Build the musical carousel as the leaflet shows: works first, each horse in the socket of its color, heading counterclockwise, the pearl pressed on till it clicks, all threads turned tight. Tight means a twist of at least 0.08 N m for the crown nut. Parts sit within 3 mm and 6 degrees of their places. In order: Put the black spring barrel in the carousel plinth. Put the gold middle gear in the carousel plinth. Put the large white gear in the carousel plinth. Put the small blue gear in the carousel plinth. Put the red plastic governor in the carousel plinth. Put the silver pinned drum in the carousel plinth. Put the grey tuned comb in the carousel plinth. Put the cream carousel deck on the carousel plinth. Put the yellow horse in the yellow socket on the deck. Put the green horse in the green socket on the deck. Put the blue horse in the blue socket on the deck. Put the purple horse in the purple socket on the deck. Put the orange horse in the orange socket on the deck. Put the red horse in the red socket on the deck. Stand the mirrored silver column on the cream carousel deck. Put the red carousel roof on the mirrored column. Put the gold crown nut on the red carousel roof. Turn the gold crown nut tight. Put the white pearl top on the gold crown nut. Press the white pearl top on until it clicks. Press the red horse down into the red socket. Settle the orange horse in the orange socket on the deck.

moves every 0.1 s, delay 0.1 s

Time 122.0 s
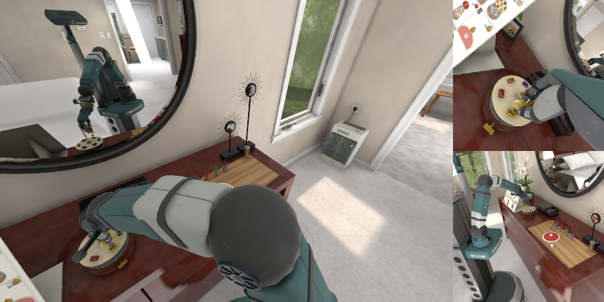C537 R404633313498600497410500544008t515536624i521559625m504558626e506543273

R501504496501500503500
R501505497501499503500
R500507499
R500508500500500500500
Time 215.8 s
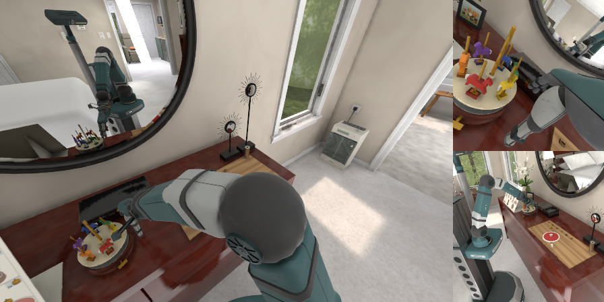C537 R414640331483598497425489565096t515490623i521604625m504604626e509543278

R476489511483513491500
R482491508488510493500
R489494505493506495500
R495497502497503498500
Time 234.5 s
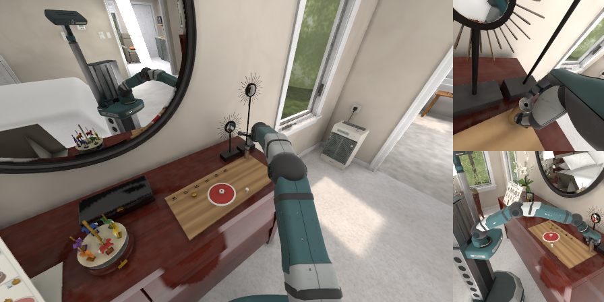C537 R532646452476597507529500596020t515523625i515572625m506543575e541578332

Rt500505500
Rt500505500i500495500
Rt500502500i500499500
Rt500505499i500495499m500500499
Rt500509497i501491497m500500497
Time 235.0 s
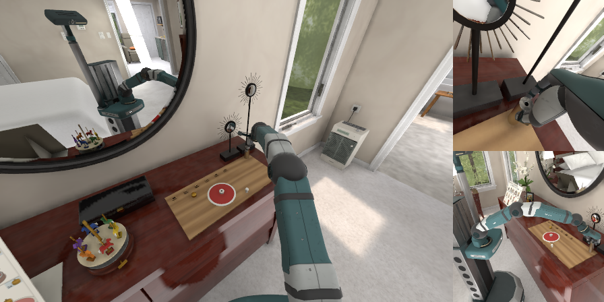C537 R532646452476597507529500596015t515527625i515569626m506543575e541578332

Rt500511497i501489497
Rt501510497m500500497
Rt501512497i501490498m500500497
Rm500500497
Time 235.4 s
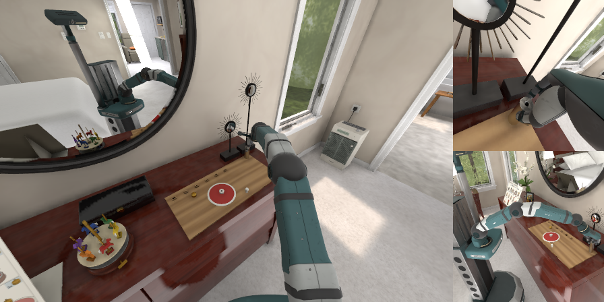C537 R532646452476597507529500596013t515528624i515567625m506544571e541578332

Rm500500497
hold
R499495499t501511497i501489497m500500497
R497487496
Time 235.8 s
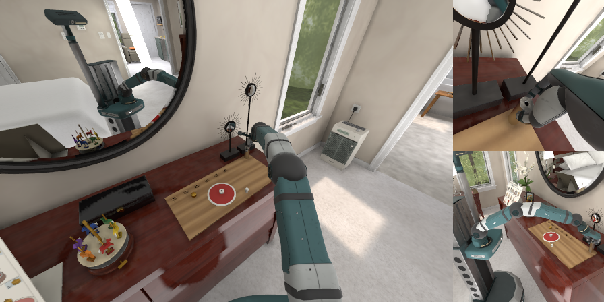C537 R531646452476597507529500596013t515528624i515568625m506544568e541578332

R487482487500498500500m500500497
R473481474500495500500
R463480464500494500500i502489498m500501497
R458481459499493500500
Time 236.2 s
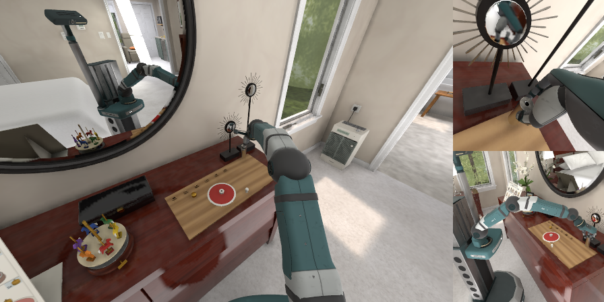C537 R523638444476597507525499597013t515528624i515567625m506544565e539570327

R456483458499492500500
R454484457499492500500
R453483456499491500500
R453483456499491500500
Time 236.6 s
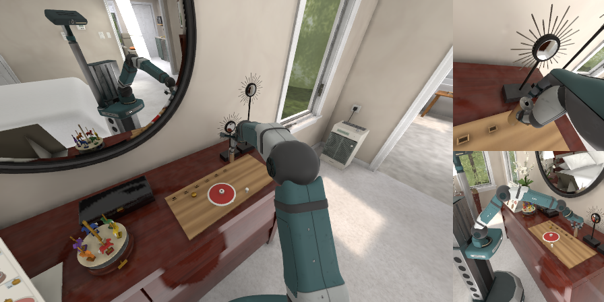C537 R504631425476597504513500599013t515528624i515568626m506545563e533555313

R453483456499490500500
R453483457499490500500
R453484456499490500500
R452484456499489500500
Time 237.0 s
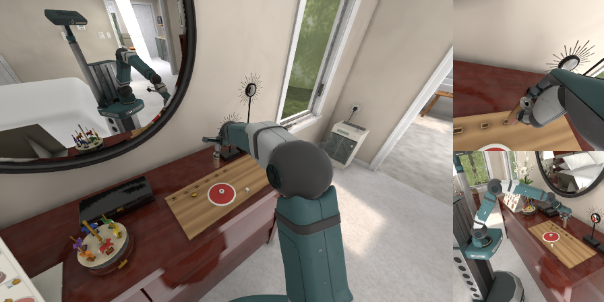C537 R485623406476597500499500600013t515528624i515568626m506545563e529546300

R452483456500489500500
R452483456500489500500
R452483456499489500500
R451483456499488500500
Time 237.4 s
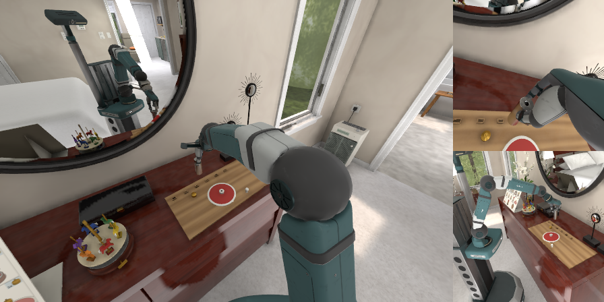C537 R465616387476597496482499598013t515528624i515568626m506545563e527541288

R451483455499488500500
R452483455499488500500
R452483455500488500500
R451483455500488501500
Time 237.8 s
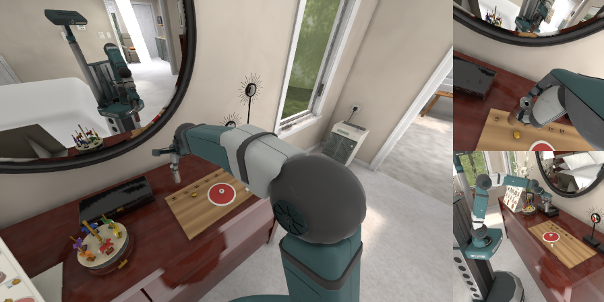C537 R446609369478597491465500594013t515528624i515568626m506545563e525539281

R451483454500488500500t502510498
R452483454499488500500
R451483454500488500500
R451483454500488500500
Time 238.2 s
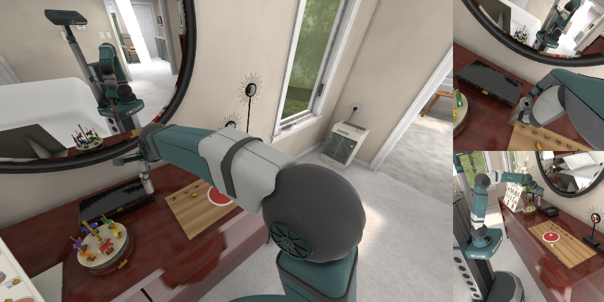C537 R428603352479597488450500587013t515528624i515567626m506545563e521538276

R452483454500488500500
R452483454500488501500
R453485455500489501500
R456489457499490500500
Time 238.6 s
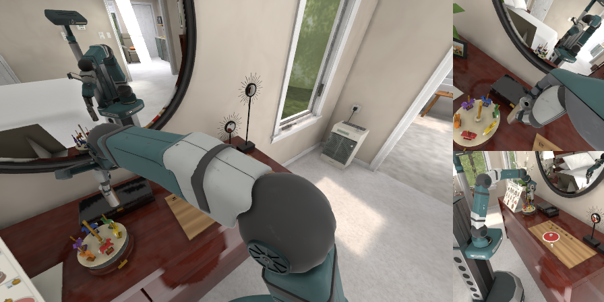C537 R408596333482597485435500576013t515528624i515567626m506545563e514540275

R465496465499492500500
R477505477500495501500
R488508488
hold
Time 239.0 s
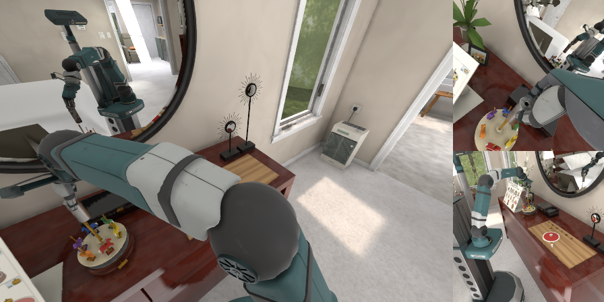C537 R393595319484597482426500568013t515528624i515567626m506545563e506543274

R499500498
R500499498500500500500
hold
R499500499
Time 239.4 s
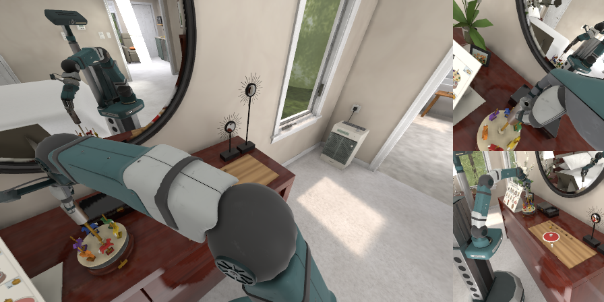C537 R392595318483597482426500568013t515528624i515567626m506545563e506544274

R498501498500499500500
R498502498
R499503499
R500505500
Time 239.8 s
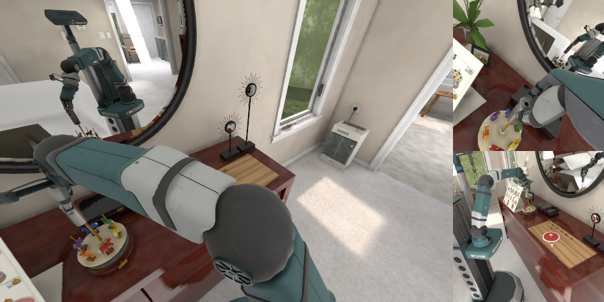C537 R392596317484597482426500567013t515528624i515567626m506545563e505544274

R501506500
R501506500
R500500500
hold
